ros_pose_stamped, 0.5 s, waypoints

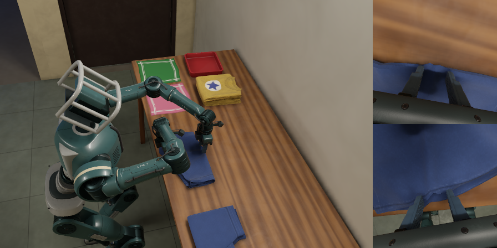R 378 42 42, 15 1 -99, 11 -99 0, 43. L 560 46 35, -3 1 -100, 0 -100 -1, 42. Base. Camera 113 -1056 1384, 22 67 -71, 97 -26 5
right_pose: {position: {x: 0.3776, y: 0.0421, z: 0.0416}, orientation: {x: -0.996, y: -0.053, z: -0.074, w: 0.001}}
right_gripper: {position: 0.0433}
left_pose: {position: {x: 0.5595, y: 0.0464, z: 0.0347}, orientation: {x: -1.000, y: 0.002, z: 0.014, w: 0.003}}
left_gripper: {position: 0.0420}
base: {forward: 0.0000, left: 0.0000, turn_left: 0.000}

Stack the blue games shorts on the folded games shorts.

right_pose: {position: {x: 0.3747, y: 0.0396, z: 0.0164}, orientation: {x: -0.990, y: -0.094, z: -0.107, w: 0.005}}
left_pose: {position: {x: 0.5615, y: 0.0449, z: 0.0149}, orientation: {x: -1.000, y: 0.002, z: 0.009, w: 0.004}}
base: {forward: -0.0001, left: 0.0000, turn_left: 0.000}
